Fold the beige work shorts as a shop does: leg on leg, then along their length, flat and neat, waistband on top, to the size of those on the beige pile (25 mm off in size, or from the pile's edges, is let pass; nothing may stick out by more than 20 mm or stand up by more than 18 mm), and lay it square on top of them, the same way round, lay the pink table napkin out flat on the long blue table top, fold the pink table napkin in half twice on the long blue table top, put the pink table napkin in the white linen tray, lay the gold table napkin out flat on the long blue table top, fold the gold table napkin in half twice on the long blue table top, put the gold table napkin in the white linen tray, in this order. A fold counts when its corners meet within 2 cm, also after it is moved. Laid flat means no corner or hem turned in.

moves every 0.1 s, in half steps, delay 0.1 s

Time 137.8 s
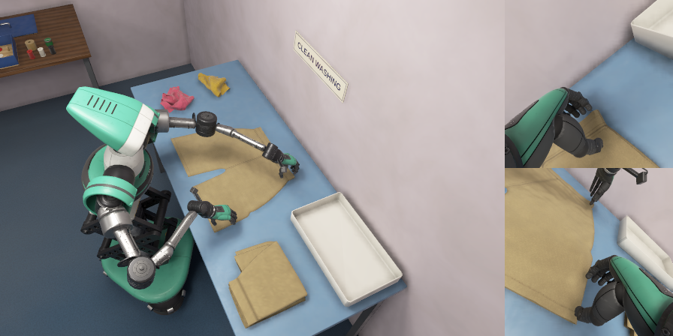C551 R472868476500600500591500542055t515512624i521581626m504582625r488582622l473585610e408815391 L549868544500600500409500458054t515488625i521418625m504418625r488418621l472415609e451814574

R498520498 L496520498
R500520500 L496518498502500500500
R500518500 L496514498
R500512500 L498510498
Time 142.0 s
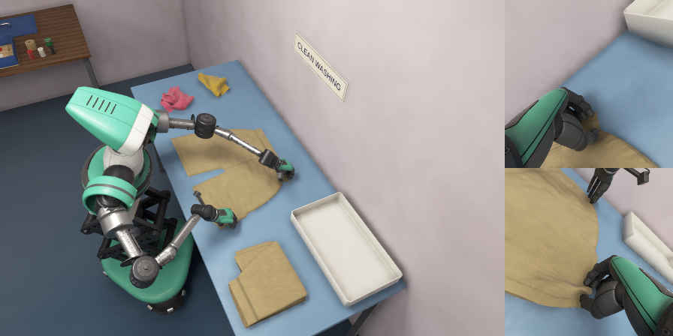C551 R475876478500600500591500542014t516536622i521564624m504566624r488564622l472566610e410819394 L546875542501600500409501458023t515470624i521433625m504431625r488434622l472432609e450818575

R504506500498500502500t502517493i500490497m500495498r500498500l500498500 Lt503476491i500514496m500508498r500503500
R504506500t501514494i499490497m500495499 L496506498t502478491i499513496m500507498
R504506502t502515494i499488497m500495499 L496506498t502483492i499511496m500506498r500502500l500502500
R504506502500500502500t502517492i499487496m500494498r500498500l500498500 L496508498t502484493i499513496m500505499r500503500l500502500
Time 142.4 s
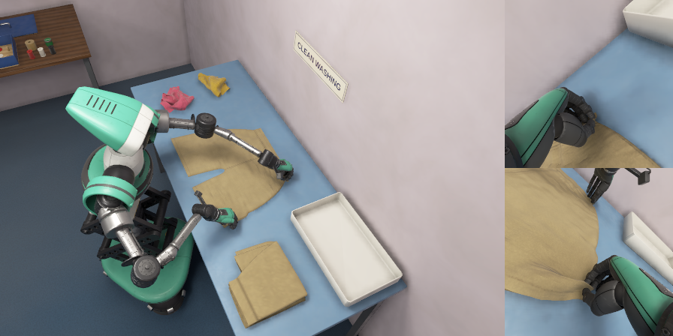C551 R475876478499600500591501542003t517544619i521561624m504563624r488562622l472564610e411819394 L545876542501600500409501458000t516454619i521440624m504439623r488438622l473436609e449819576

R504508500t502518491i500486495m500493498 L496508498t503484492m500505499l500503500
R504508500t502519491i500485495m500493498r500497500l500498500 L496508498t503482491i500515495m500506499r500503500l500503500
R506508500m500493498 L496510498i500516494m500506498r500503500l500503500
R506508502t502520490i499484494m500493497l500498500 L496510498t503481490i499517494m501506498r500503500
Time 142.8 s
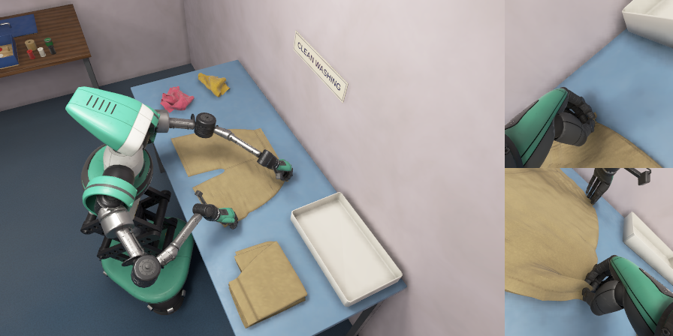C551 R476876478499600500591501542002t517545620i521561624m504562624r488560622l472562610e411819394 L544876542501600500409501458000t516453620i521440624m504441623r488440622l473440609e449819577

R506508502i499483494m500492497r500499500 L496510498t503480490m501506498r500503500l500502500
L496510498i499517494m501507498
R504506500498500502500 L494510500i500518493r500502499
Rt502521490r500499500l500499500 Lt504479489i499519493m500507497r500503499l500502500
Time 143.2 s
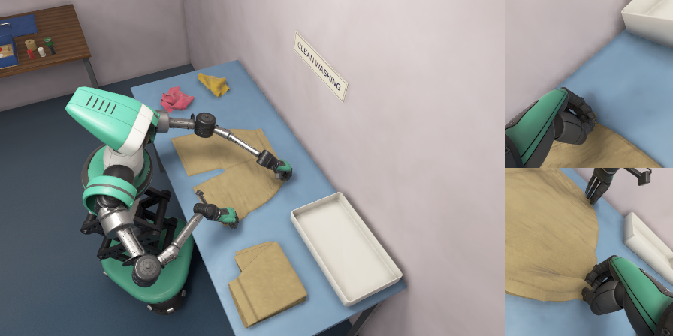C551 R477876478499600500591501542001t518545620i521561625m503560624r488558622l472560610e412819395 L544876541501600500409501458000t516453620i521440625m505441624r488443622l473442609e449819577

R504508500 L498510500m500508497
R502508500i499482493m501493497
Rt501521489m501492497r500499500l500499500 Li499519493r500502500l500501500
Lt504479489m500508497
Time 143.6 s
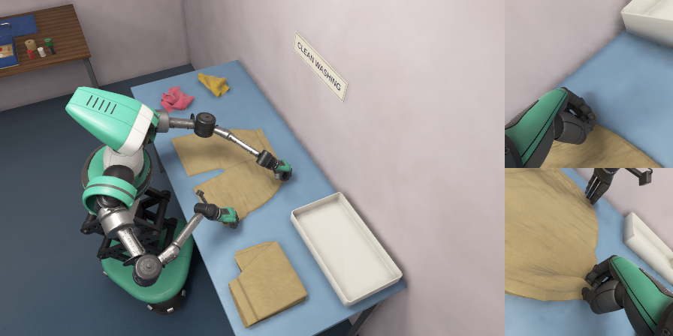C551 R477876479499600500591501542001t518545620i521562625m504560624r488557622l472559610e412819395 L544875541501600500409501458000t515452620i520441625m504442624r488445622l472444609e449819578

R502506500 Li500519492r500502500l500501500
Rt501522489 Li500517493m500508497r500502500l500501500
Ri499481493 Lt504483490l500501500
Rr500499500 Ll500501500
Rl501499500 Lt504482490r500501500l500501500
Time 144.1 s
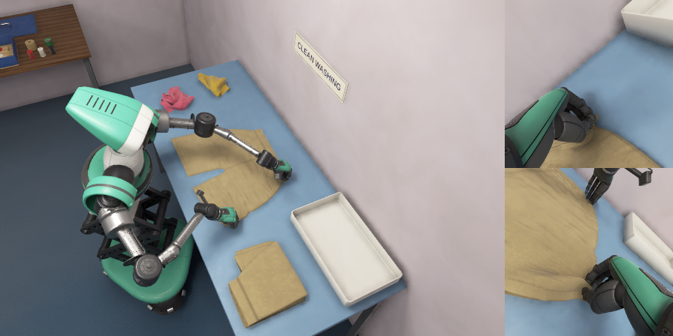C551 R477876479499600500591501542000t518546620i521562625m504560625r488557622l472559610e412819395 L544876541501600500409501458000t515448619i521444625m503444624r488446622l472445609e449819578

Rm501491497 Li499518492
R500500500 L500504502498498502500r500501500
R498492500498500500500 L502500504m501508497
R496480500t502522488i499480492m500491496r499499500 L505494508498498502500
R494468502496500498500i499479492l500499500 L505486510496498500500r500501500l500501500
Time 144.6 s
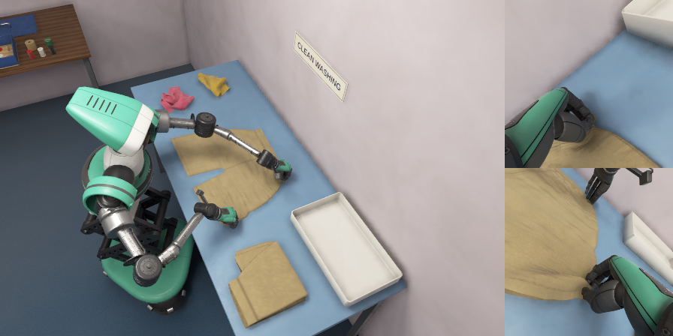C551 R477875479498600499591502542000t518546621i521562625m504560625r488556622l473558610e412819395 L544875541500600500409500458000t514448619i517443625m503445624r488447622l472446609e449819578

R490460507496498496500r500499500 L503476512496498498500t505481489
R489456511496498496500 L503474512496498498500
R493454510t501523488 L503474512496498498500
R493454512496498498500m501491496 L503474512
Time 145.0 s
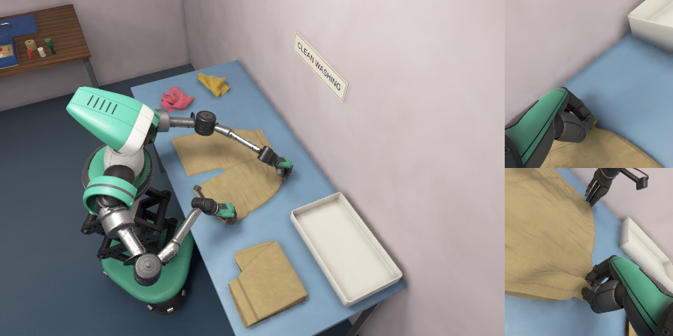C551 R475868480501600496590501543000t518546621i521562626m504560625r488555622l473557610e413816395 L545871543501600497410499456000t514448619i517443625m503445624r488448622l472447609e449817580

R491456515496498498500 L501474512496498498500
R489456519496498498500 L499476514494498498500
R489458523494498498500r500499500 L497478516494498498500
R488462527494498498500 L497480516496498498500
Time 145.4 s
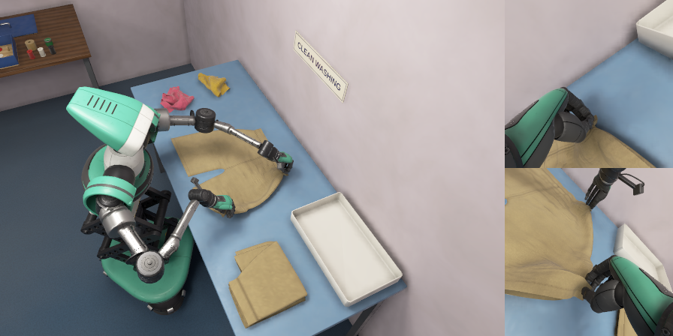C551 R474859482502600494590501544000t518546621i521562626m504560625r488555622l473557610e416813396 L545867545502600494411499455000t514448619i517443625m503445624r488448622l472447609e448816583

R486464529496498498500i499478492 L497482516496498498500
R484464529496498498500 L497482516496498498500
R486464531m500490496l500499500 L497482516
R486466531498498498500t501524487 L497482516498498498500
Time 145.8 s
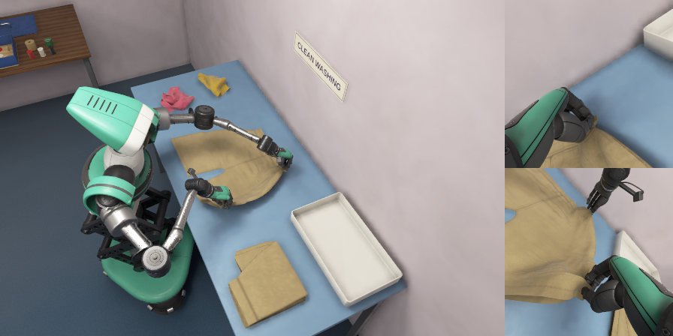C551 R471850488504599490589501545000t519546621i523562626m504560625r488554622l473557610e422811401 L544862549503599491411499454000t514448619i517443625m503445624r488448622l472447609e447815587

R484468531498498498500 L495484516496498498500
R484468533496498498500i497478491 L495484518
R484466533r500499500 L495484518498498498500
R484466533498500500500 L495484516498498498500
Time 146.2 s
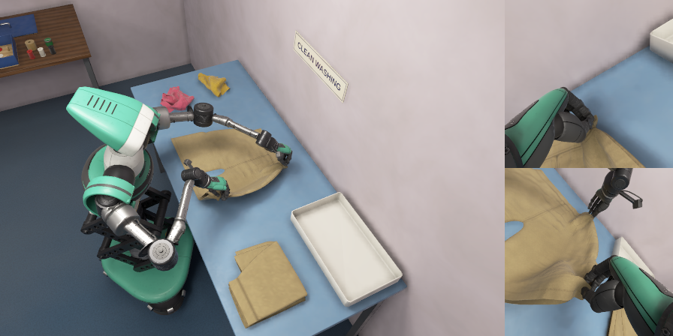C551 R468844494505599489589501546000t519546621i523562626m504559625r488554622l473556610e427808406 L544859552505599489412499453000t514449619i517443625m503445624r488448622l472447609e446815591

R484468533498498500500m501490496 L495484516
R484468533496498498500 L495484516496500498500
R484468533l500499500 L495484516
R484468533498500498500 L495486516498498498500
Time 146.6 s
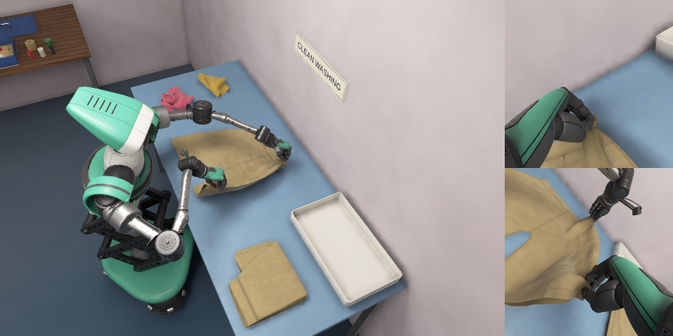C551 R465837501506599487588501547000t519546621i522562626m504559625r488553622l473556610e433804413 L543856555506599487412499452000t514449619i517443625m503445624r488448622l472447609e444814595

R486470529498498498500 L495484516498498500500
R487474523 L495486514
R491480519 L497490510498500500500e497490512
R495486512 L498494504
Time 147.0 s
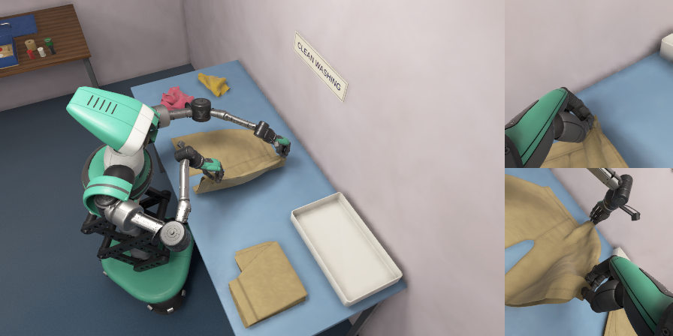C551 R462830508507599485588501548000t519546621i522562626m504558625r488553622l473555610e437801420 L542852559507599485413499451000t514449619i517443625m503445624r488448622l472447609e443813598

R496494506 L500496504
hold
hold
hold
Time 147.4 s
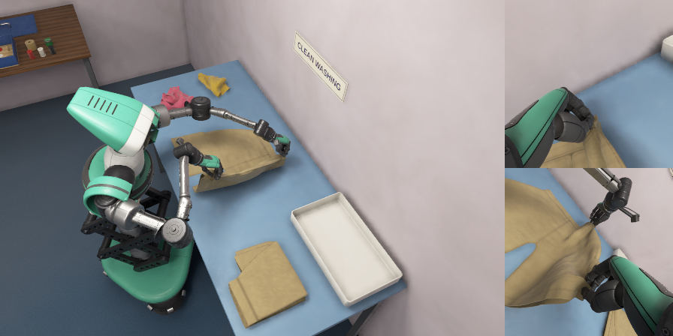C551 R461829510507599485588501548000t519546621i522562626m504558625r488553622l473555610e438800422 L542852560507599485413498452000t514449619i517443625m503445624r488448622l472447609e443812599

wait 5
B499502499
B496506498
R498498502498500500500 L498498500500500498500 B492511496
B489516493
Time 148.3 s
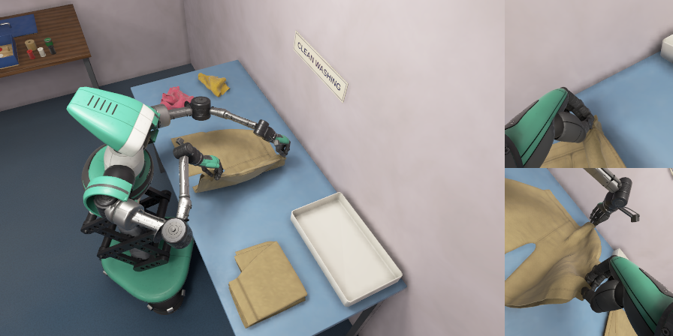C551 R461829510507599485588501548000t519546621i522562626m504558625r488553622l473555610e437800422 L542852560507599485412498452000t514449619i517443625m503445624r488448622l472447609e442812600

B486521491
B483526490
B480530488
B478534486
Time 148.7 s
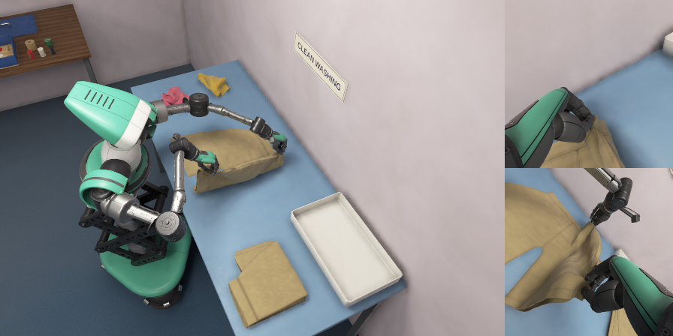C551 R456829517507599484589501546000t519546621i522562626m504558625r488553622l473555610e430800430 L538852565507599485411499454000t514449619i517443625m503445624r488448622l472447609e439812607

B476537485
B473540484
B471543483
B470545482
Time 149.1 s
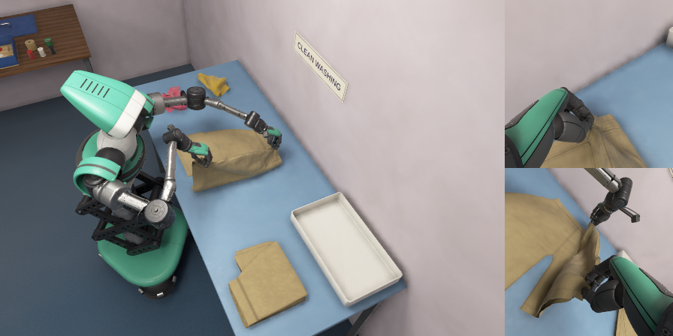C551 R447829529506599484591501542000t519546621i522562626m504558625r488553622l473555610e418800443 L531852573506599484409499458000t514448619i517443625m503445624r488448622l472447609e435812619

B470546481
B469547480
B469548480
B469548481
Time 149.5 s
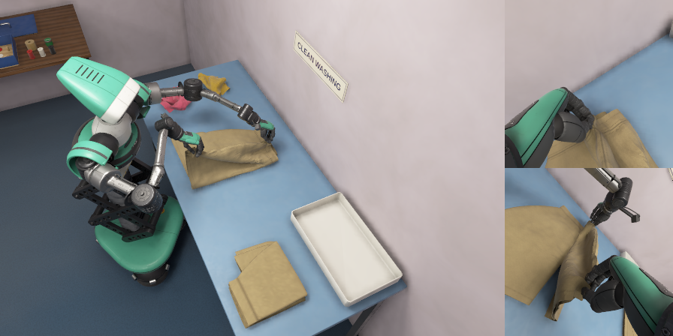C551 R437829544505598483593501537000t519546621i522562626m504558625r488553622l473555610e403800460 L523852584505599484407499463000t514448619i517443625m503445624r488448622l472447609e430812635

B469547482
B470546482
B471544482
B473541483
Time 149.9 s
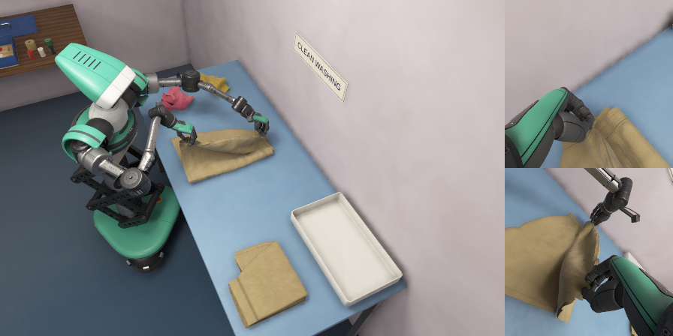C551 R429829559504598483595501532000t519546621i522562626m504558625r488553622l473555610e389800479 L517852595505599484406499467000t514448619i517443625m503445624r488448622l472447609e425812652

B475538484
B477535486
B479532487
B482527489
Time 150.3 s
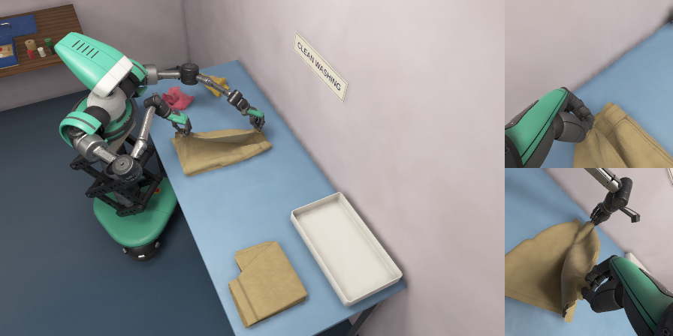C551 R421829575504598483596501527000t518546621i522562626m504558625r488553622l473555610e378800495 L510852606504599483404499472000t514448619i517443625m503445624r488448622l472447609e423812666

B485523491
B488518493
B491513495
B495508497
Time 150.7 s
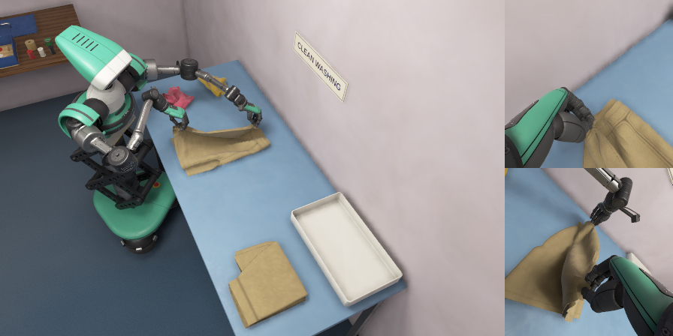C551 R417829585503598483597501524000t518546621i522562626m504558625r488553622l473555610e372800505 L507852613503599483403499475000t514448619i517443625m503445624r488448622l472447609e421812675

hold
hold
hold
hold
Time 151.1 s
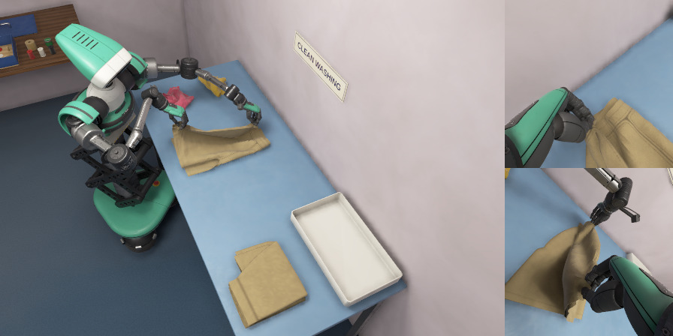C551 R416829586503598483597501524000t518546621i522562626m504558625r488553622l473555610e371800507 L507852614503599483403499476000t514448619i517443625m503445624r488448622l472447609e421812677

hold
hold
hold
hold
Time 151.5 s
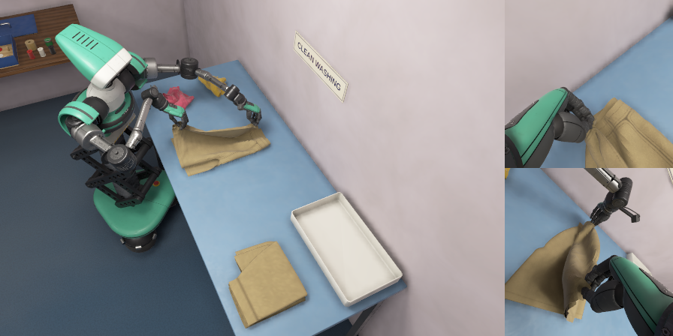C551 R416829586503598483597501524000t518546621i522562626m504558625r488553622l473555610e371800507 L507852614503599483403499476000t514448619i517443625m503445624r488448622l472447609e421812677

hold
hold
hold
R500498498498500498500 L502498500496500498500
R502496496494498498500 L504496498492498497500
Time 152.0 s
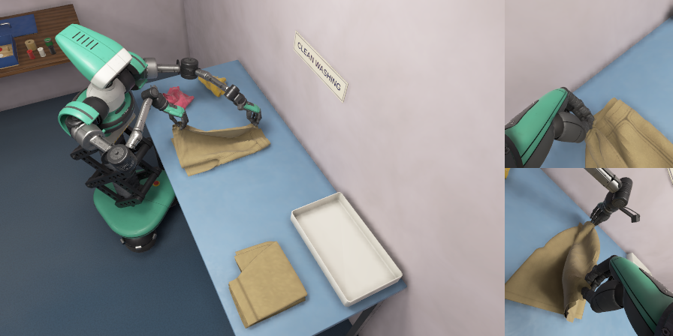C551 R416829586503598483597501524000t518546621i522562626m504558625r488553622l473555610e371800507 L507852614503598483403499476000t514448619i517443625m503445624r488448622l472447609e421812677

R505492492490498497500 L506494498488498495500
R507490490486498495500 L508492497482498493500
R509490487482496493500 L510492497477496491500
R509490487479496491500 L512492497475496492500
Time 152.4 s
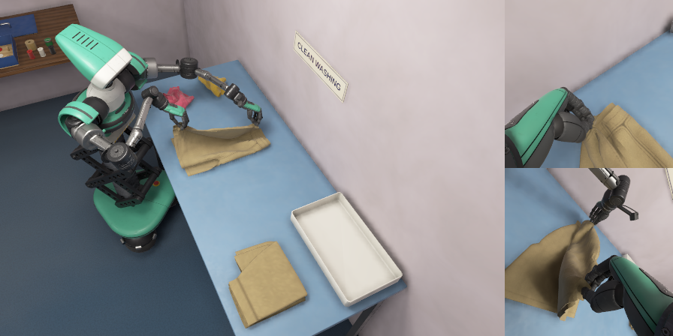C551 R418827584506597475597501526000t518546621i522562626m504558625r488553622l473555610e371797508 L509850613508596473403500474000t514448619i517443625m503445624r488448622l472447609e420813679

R509488487479496491500 L514490493473496490500
R511488485479496491500 L514490495473496490500
R511488485480496493500 L512492495473496490500
R509490485480496493500 L512492495473496490500
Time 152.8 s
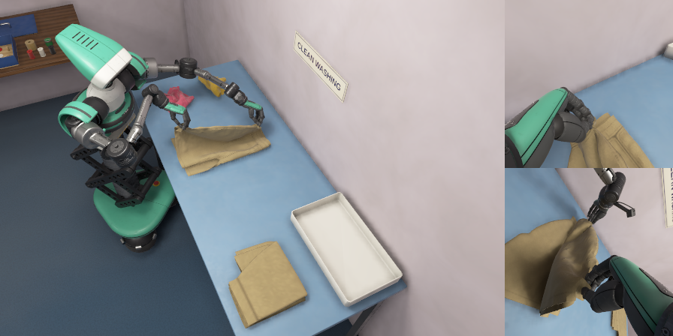C551 R420825581512592462596499528000t518546621i522562626m504558626r488553622l473555610e372793509 L511849611514589458404501471000t514449619i517443625m503445624r488448622l472447609e418816683

R509490485479494491500 L514492495473496490500
R511490485477494491500 L514492495475496490500
R511488485479496491500 L512492493475496492500
R509490485480496493500e498474506 L512492493473494492500
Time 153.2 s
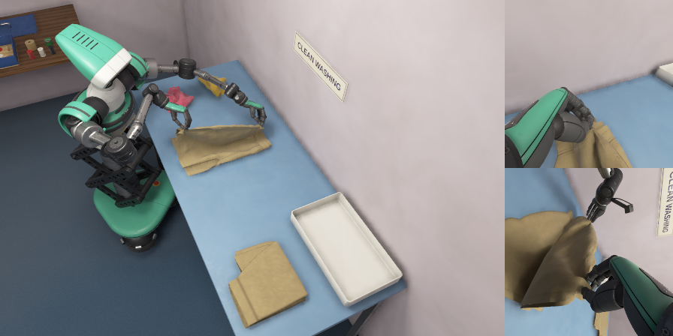C551 R423823577519583448595498532000t518546621i522562626m504559626r488553622l473555610e373789511 L515847609522577440405503468000t514449619i517443625m503445624r488448622l472447609e417819686

R509490483480496493500e492458505 L514494495473494490500
R511490483479496491500 L514492495473496490500
R511490483479496491500 L514494495473496490500
R509490485480496493500 L514494493473496490500
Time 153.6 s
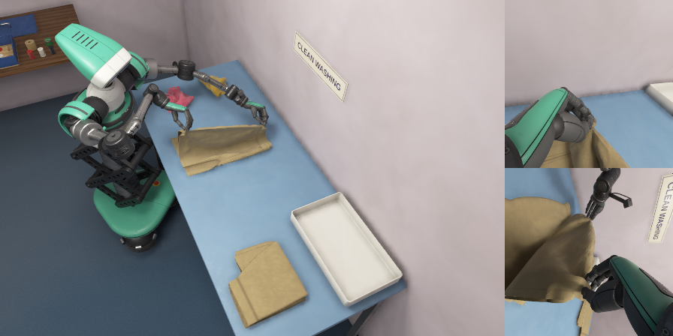C551 R425821573525574438594498535000t518546621i522562626m504559626r488553622l473555610e372783512 L517845607528565429406502465000t514449619i517443625m503445624r488448622l472447609e415822687

R509490485480496493500e494470504 L514494493475496490500
R511490483479496491500t501524487e491460509 L512492493475496490500
R509490483479494491500e488462507 L512494493473496490500
R509490485479496491500e491464509 L514492493473494490500
